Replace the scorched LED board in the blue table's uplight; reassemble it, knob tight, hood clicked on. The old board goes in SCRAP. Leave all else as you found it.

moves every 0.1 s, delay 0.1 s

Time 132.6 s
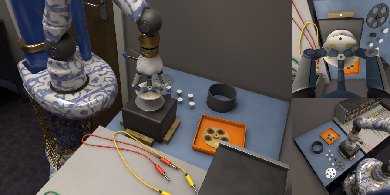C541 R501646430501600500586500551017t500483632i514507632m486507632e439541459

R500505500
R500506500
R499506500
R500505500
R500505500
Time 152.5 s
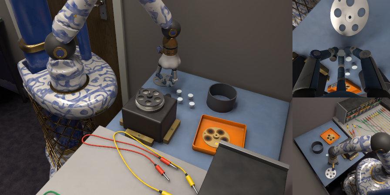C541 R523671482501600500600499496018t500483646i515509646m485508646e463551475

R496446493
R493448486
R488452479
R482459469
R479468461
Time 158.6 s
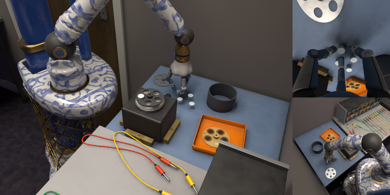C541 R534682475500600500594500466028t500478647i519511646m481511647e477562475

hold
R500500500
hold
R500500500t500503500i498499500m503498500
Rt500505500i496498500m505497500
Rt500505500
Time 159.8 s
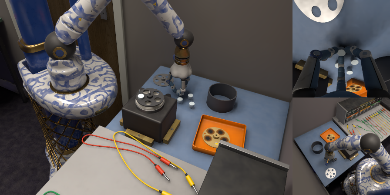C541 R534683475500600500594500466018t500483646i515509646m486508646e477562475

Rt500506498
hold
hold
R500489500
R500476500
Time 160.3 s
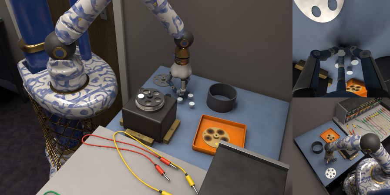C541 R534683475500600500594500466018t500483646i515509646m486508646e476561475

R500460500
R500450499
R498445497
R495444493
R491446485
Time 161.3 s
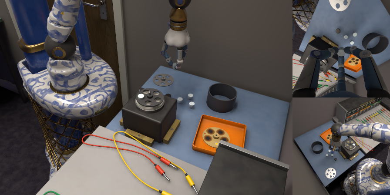C541 R523638459501600500594499467018t500483646i515509646m486508646e447543466

R469497452
R469499452
R469500452
R470503453
R473512459500500500500t500506497i493495497m507495497
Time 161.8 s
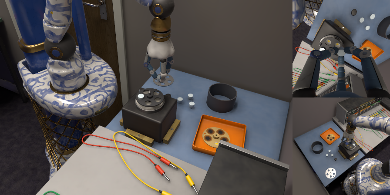C541 R507637433501600500594499467018t500483646i515509646m486508646e438540461

R479521468
R488523482e511503498
R496520494
R500517500
R500515500
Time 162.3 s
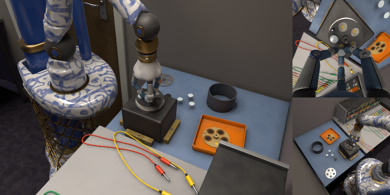C541 R500647422501600500594499467018t500483646i516508646m486508646e442541459

R500509500
hold
hold
Rt500505498i494497497m505497497
Rt500502499i498499499m502499499
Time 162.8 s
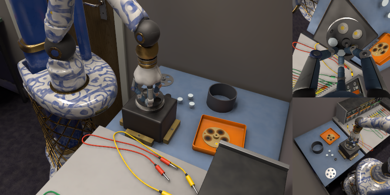C541 R500650422501600500594499467018t500483646i516508646m486508646e444542459

Rt500499500i501500500m499500500
Rt500498500i501500500m499500500
Rt500498500i502501500m498501500
Rt500498500i502501500m498501500
Rt500498500i503502500
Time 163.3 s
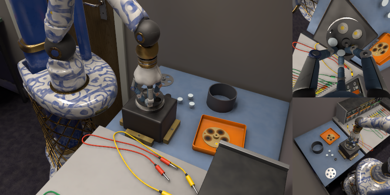C541 R500650422501600500594499467022t500480646i517509646m484509647e444542459

hold
R500498500m499501500
R500490500
R501481502m498501500
R508474510500501500500m499501500
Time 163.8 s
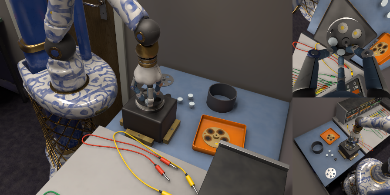C541 R500647422501600500594499467027t500479646i520511646m482510647e441541459

R517474520500503500500t500499500
R526482530500504501500
R532492537500505501500
R535499540500506500500
R536502541500506499500
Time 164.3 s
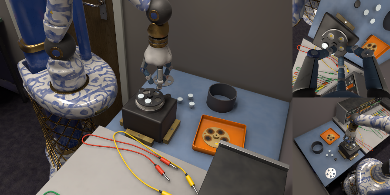C541 R512638436500600499592500460028t500478646i520511646m481511647e444542463

R534506540501506499500
R533511538501506500500
R529522534500506500500
R525534529500506499500
R518543522500506499500
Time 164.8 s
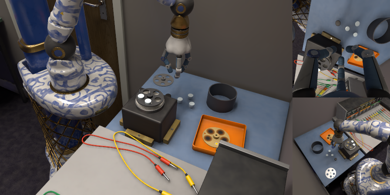C541 R529645456500600499587500450028t500478646i520511646m481511647e459548469

R513549514500506499500
R507551508501505499500e527519508
R503550504501505499500
R500541501500505499500
R499528499500504499500
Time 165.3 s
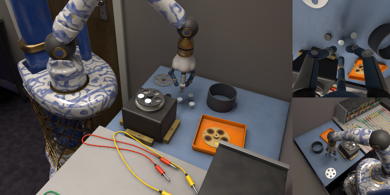C541 R534671462500600500581500441028t500478646i520511646m481511647e473558472

R499514499
hold
hold
hold
hold
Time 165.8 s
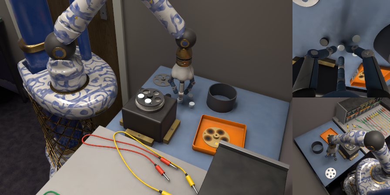C541 R534676462501600500580500439028t500478646i520511646m481511647e474559472

R500508500
R499516500
R499518500
R499513501
R500507501
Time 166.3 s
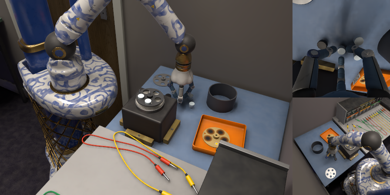C541 R534683462500600500580500439028t500478646i520511646m481511647e477562472

hold
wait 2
Rt500505500i496498500m505497500
hold
Rt500505500i496498500
Rt500505500i496498500m505497500
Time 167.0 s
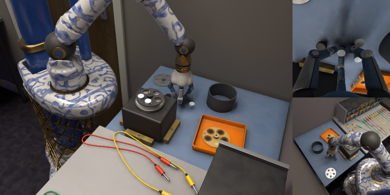C541 R534683462501600500580500439021t500482647i517510647m485509647e478562472

Rt500502499i497499499m503498498
Rt500504498i493496497m507496496
Rt500506496i491495495m509495494
Rt500506497m508495496
Ri492496496
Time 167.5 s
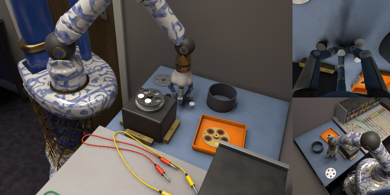C541 R534683462501600500580500439018t500483646i516509646m486508646e478562472

hold
hold
R500490500
R500477500
R500463500
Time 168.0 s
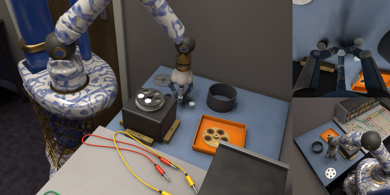C541 R534679462501600500580499440018t500483646i516509646m486508646e475560472

R500452499
R498446498
R496446497
R492448494
R485449490
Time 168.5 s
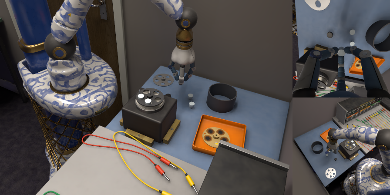C541 R532652461501600500580499440018t500483646i516509646m486508646e461549471

R476457483
R468466477
R461479472
R457491470
R455498469
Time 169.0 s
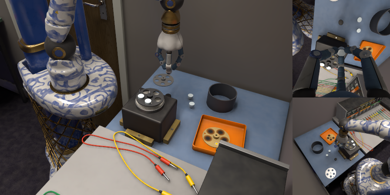C541 R514637448501600500580499440018t500483646i516509646m486508646e441541465

R457504470
R464514474
R473523481
R486523490
R495519496
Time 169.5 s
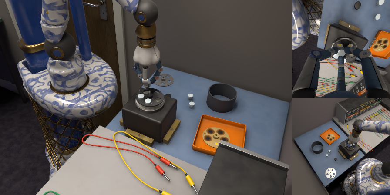C541 R498644437501600500580499439018t500483646i516509646m486508646e434539462

R499516499
R499514500
R500508500i493495496m508496496
hold
hold
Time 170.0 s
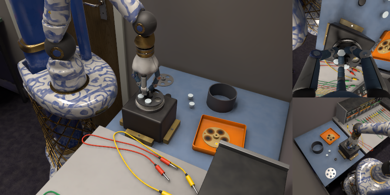C541 R498650436501600500580500440018t500483646i516508646m486508646e437540462

hold
hold
Rt500503499i496498498m504498498
Rt500499500i499500500m500499500
Ri501500500m499500500
Rt500498500i501501500m499501500
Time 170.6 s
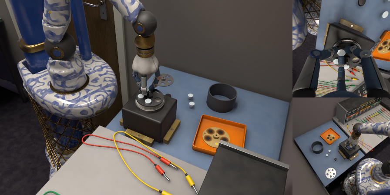C541 R498650436501600500580499440021t500481646i517509646m485508647e437540462

Rt500498500i502501500m498502500
Ri502501500
Rm498501500
hold
R500494500
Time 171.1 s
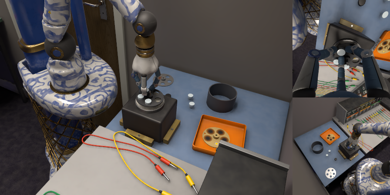C541 R498650436501600500580499440025t500479646i519510646m484510646e437540462

R500484500
R506476504t500499500m498501500
R518473511i500501500
R531479520t500499500
R541490527
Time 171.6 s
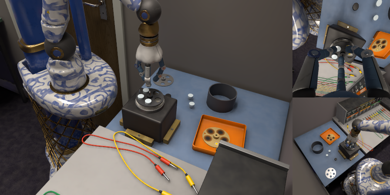C541 R505639441501600500580499440027t500479646i519511647m481511646e436540463

R546497530e535509511
R546500530
R547503530
R546507530
R543515528
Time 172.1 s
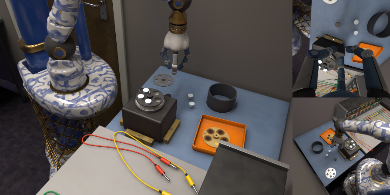C541 R529640457500600500580500439028t500478647i519511647m481511646e455546469

R539526525
R533538521
R524547515
R515551509
R509554505
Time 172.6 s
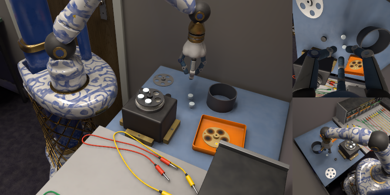C541 R545660468500600500580500439028t500478647i519511647m481511646e474559474

R504548502e519519506
R500537500
R499522499
R499510499
hold
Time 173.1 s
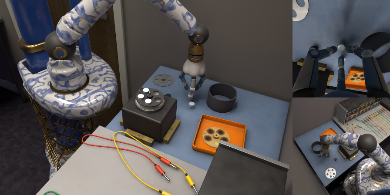C541 R546676468500600500580500439028t500478647i519511647m481511646e480566475

hold
R500499499
hold
hold
R500499499
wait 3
R500508500
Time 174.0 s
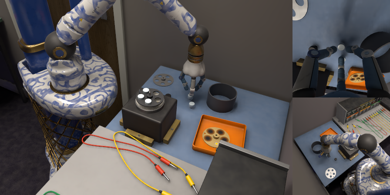C541 R546676468501600500580500439028t500478647i519511647m481511646e480565475

R500516500
R499518500
R499514501
R499507501
R500502500
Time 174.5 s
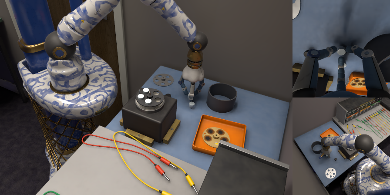C541 R546683468500600500580500439028t500478647i519511647m481511646e483569475

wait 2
R500500500t500503500i498499500m502499500
Rt500505500i496498500m504498500
hold
Rt500505500i496498500m504498500
Rt500501500i500499500m504497500
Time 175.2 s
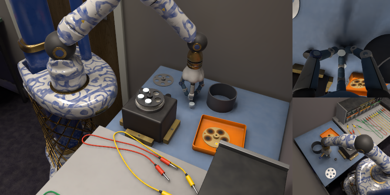C541 R546683468501600500580500439020t500483647i516510647m484509647e483569475

Rt500502499i497498499m503498499
Rt500505497i492495496m506496496
Ri493496497m505497497
hold
Rt500504498
hold
